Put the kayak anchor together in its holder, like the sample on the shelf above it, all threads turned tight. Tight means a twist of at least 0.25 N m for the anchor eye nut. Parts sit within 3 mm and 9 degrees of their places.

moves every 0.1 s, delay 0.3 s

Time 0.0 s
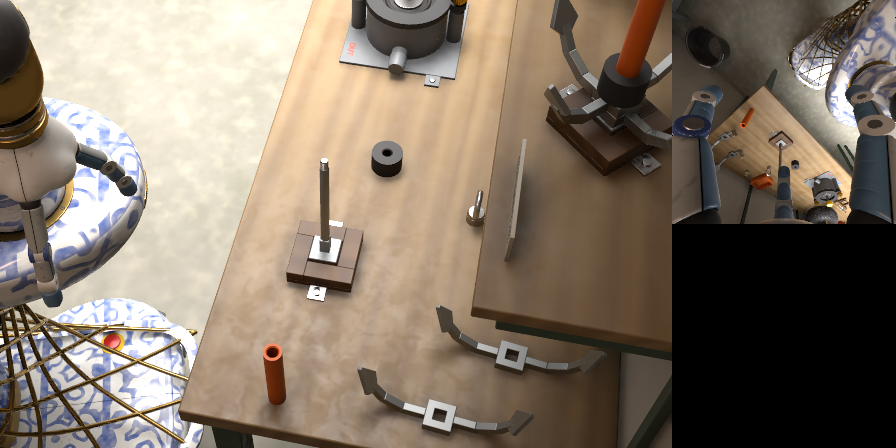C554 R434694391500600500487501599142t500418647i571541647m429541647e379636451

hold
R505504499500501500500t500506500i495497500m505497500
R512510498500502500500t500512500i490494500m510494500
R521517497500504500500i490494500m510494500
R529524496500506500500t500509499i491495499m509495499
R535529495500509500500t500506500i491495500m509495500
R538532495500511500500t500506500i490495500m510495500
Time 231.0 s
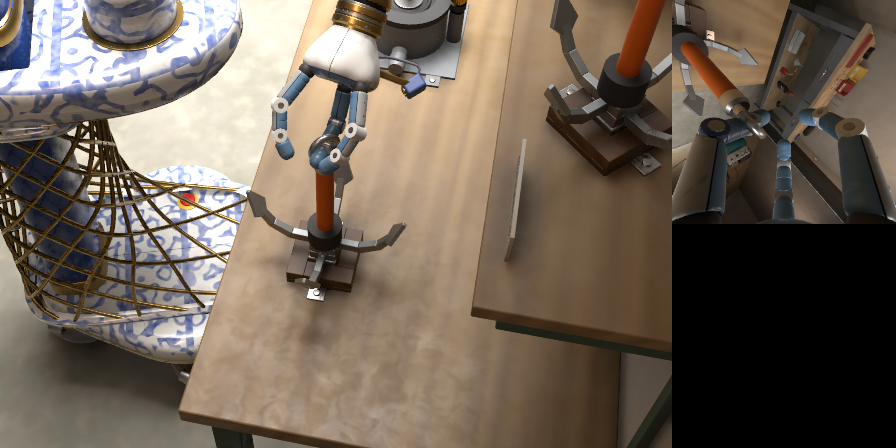C554 R497713430468563429475422443039t500473647i524514647m475514647e464647530

R500500501500503500500
R500500501500503500500
Rt500496501
R500500500500500500500
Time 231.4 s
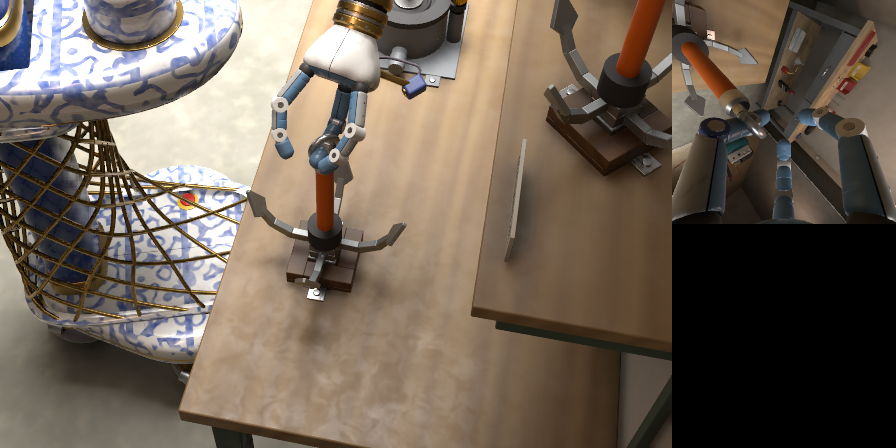C554 R497713430467563429474422443039t500473646i524514647m475514647e465647530

hold
hold
hold
hold
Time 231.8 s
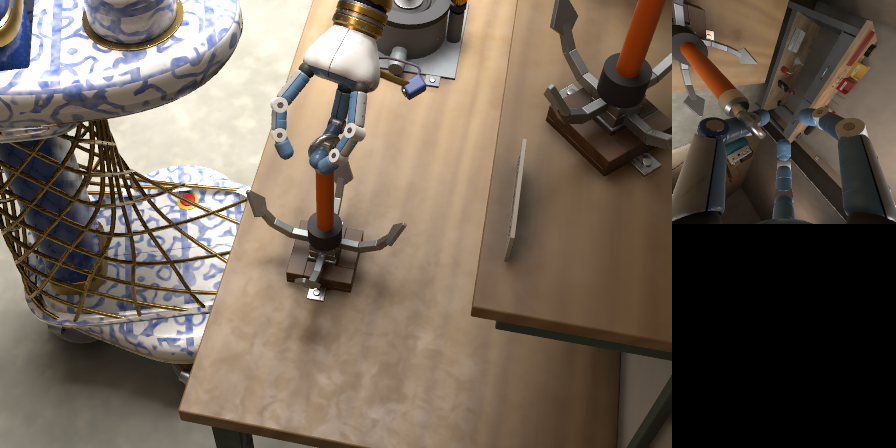C554 R497713430468563429474422443040t500472646i524514647m475514647e465647530

hold
R501500501500503500500t500496501
R501500502500504500500
R501500502501504500500
R501500501501504500500
hold
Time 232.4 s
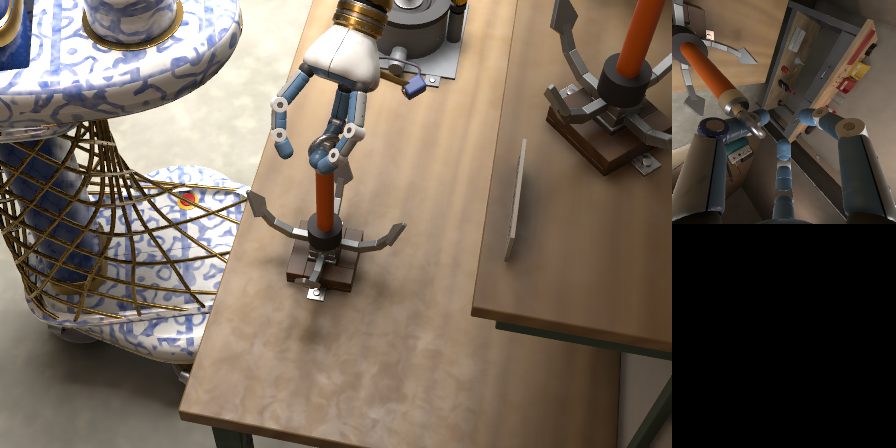C554 R497713430467563429473422444040t500472646i524514647m475514647e465647530

R500500501500503500500
R500500501500503500500
hold
R500500501500503500500
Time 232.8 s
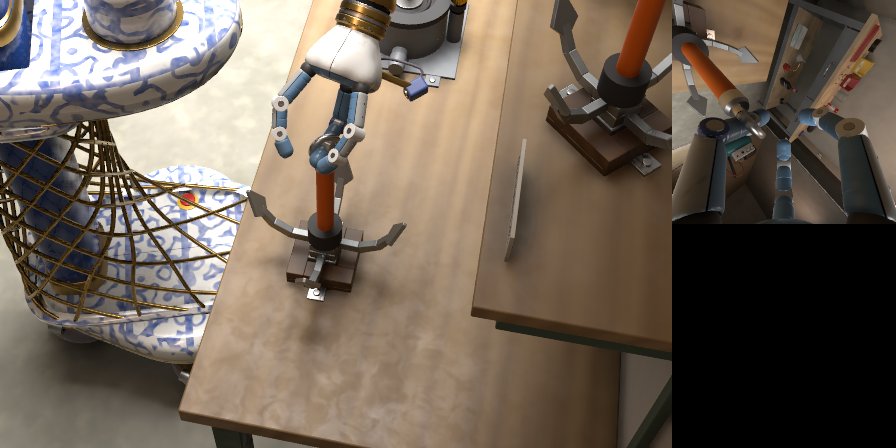C554 R497713430465563431472422444040t500472646i524514647m475514647e466648529

hold
R500500501501504500500
R500500501501505500500
hold
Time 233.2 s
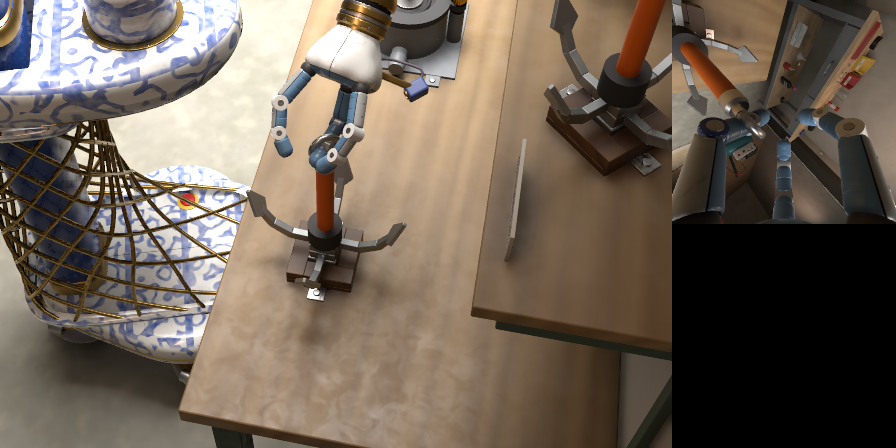C554 R497713430464562431471422445040t500472646i524514647m475514647e466648529

R501500501500503500500
R501500501500503500500t500495501
hold
R500500501501503500500
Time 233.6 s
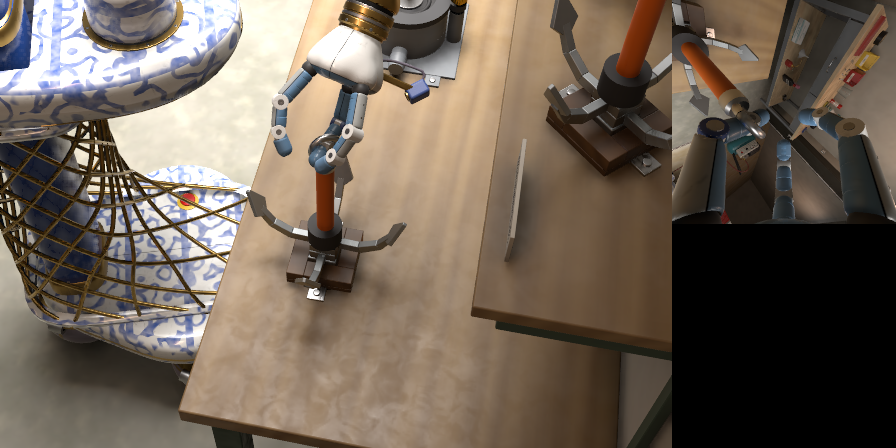C554 R497713430462563432469422445040t500472646i524514647m475514647e467649529

hold
R500500501500503500500
hold
hold
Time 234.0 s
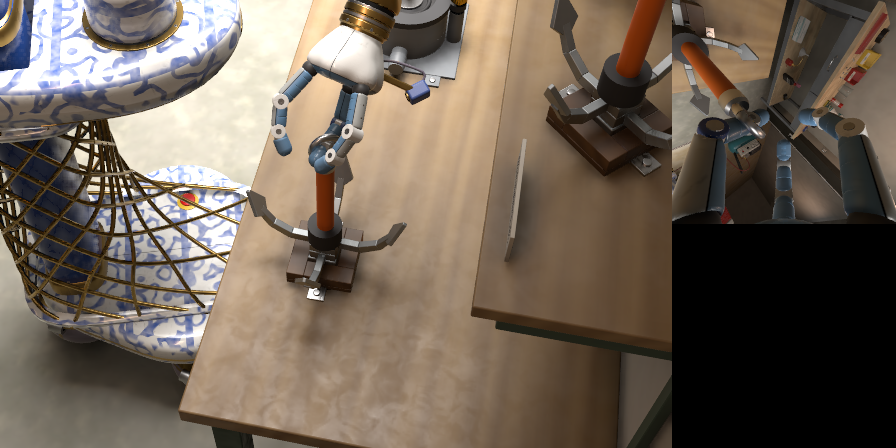C554 R497713430461563433469422446040t500472646i524514647m475514647e468649529

R502501501501497500500
R504501500501491500500
R504500499501487500500t500495502
R504500499501485500500
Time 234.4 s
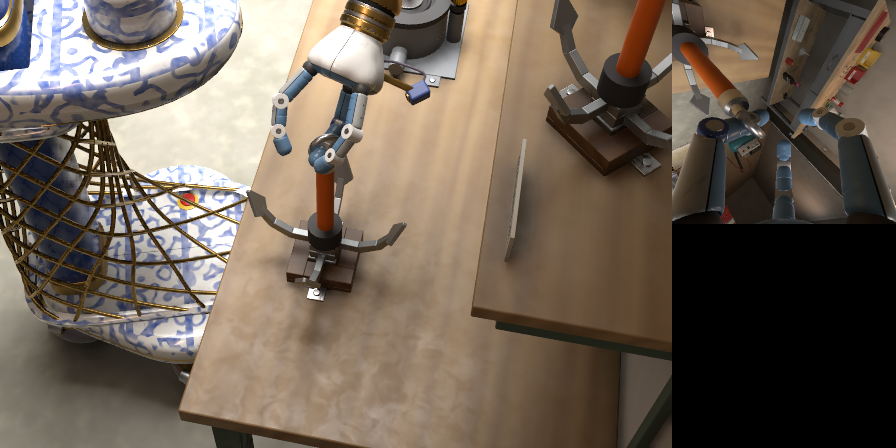C554 R497713430462563432470422445040t500472646i524514647m475514647e467649529

R504500499500483500500
R504500500500483500500
R504499501500483500500t500499500
R503499502500484500500t500501499
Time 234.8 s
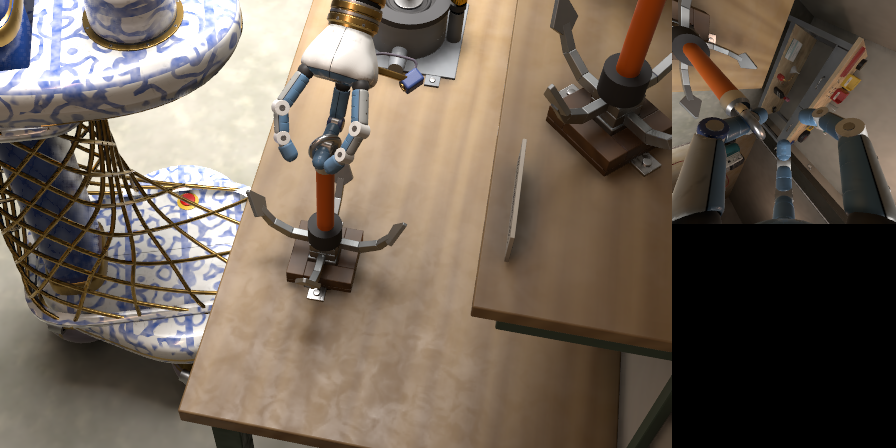C554 R499713430476563426481422440041t500470648i524514647m475514647e462645530

R502499505501486500500
R502498507501488500500t500502499
R501497508501491500500t500503499
R500498509502494500500
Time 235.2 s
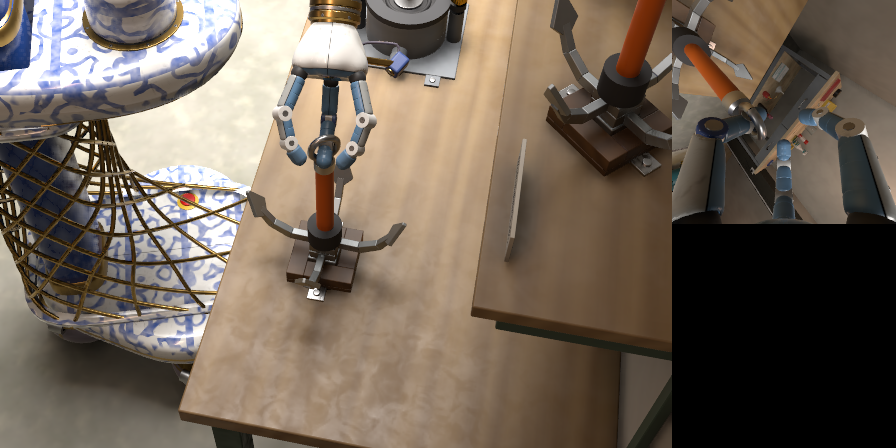C554 R501713431497563423498423437042t500469647i524514647m475514647e451640533

R499498510
R499497511502500500500
R499495513503500500500
R499495514503500500500
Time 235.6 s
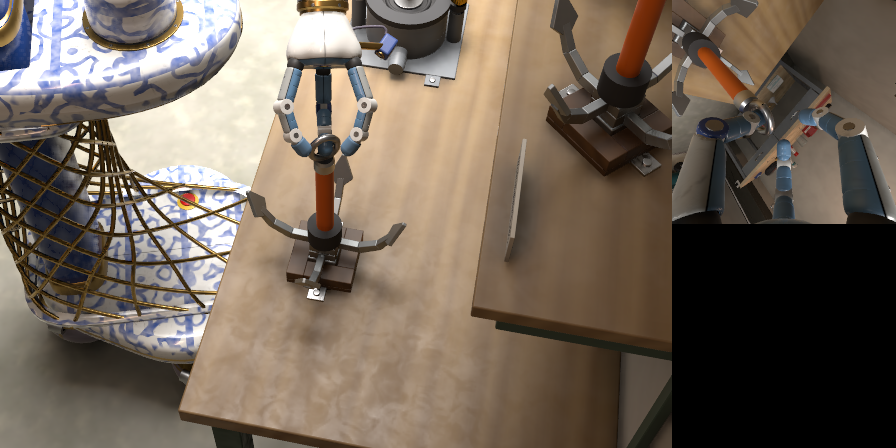C554 R501712435504565424505424435040t500472646i524514647m475514647e445638534

R499491513504501500500
R500485512506502500500t500497500i503502500m498502500
R500477510509503500500t500492500i508504500m493504500
R500469508511504501500t500486500i512507500m488507500
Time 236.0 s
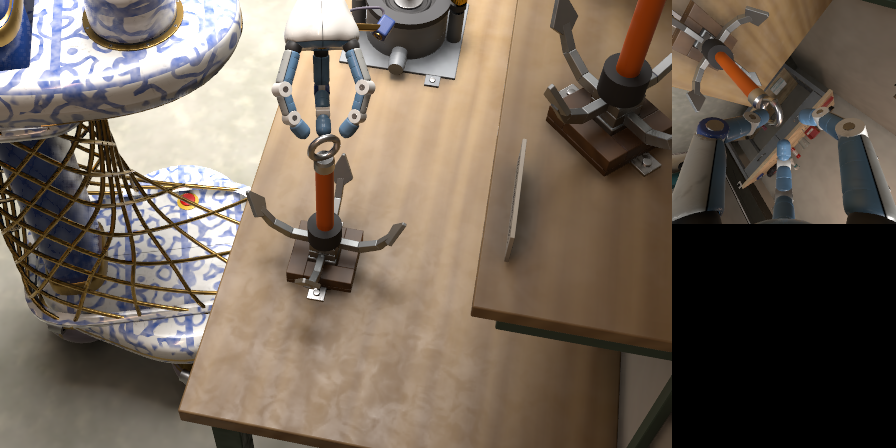C554 R501710440504567426505426433040t500472646i524514647m475514647e441637535

R501465506511504501500t500488500i511506500m489506500
R502465506511504500500
R501471504509503500500
R501479503506502500500
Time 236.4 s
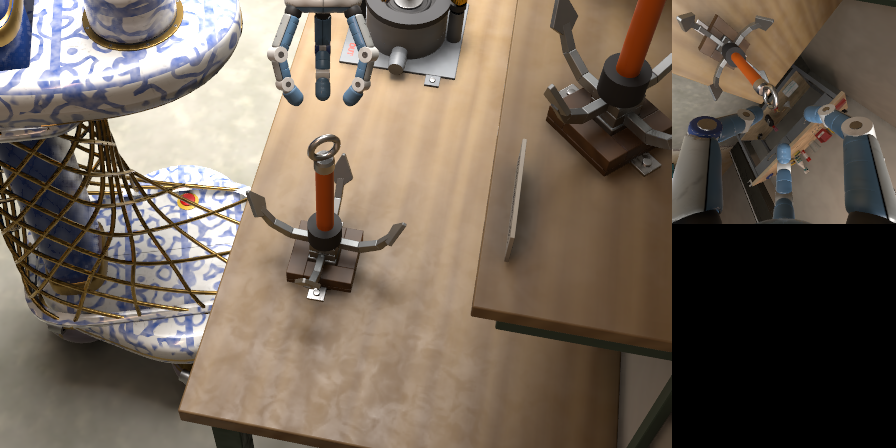C554 R501699444500576435502435424059t500462647i532518647m468518647e438637535

R501489501
R500496500501501500500
hold
hold
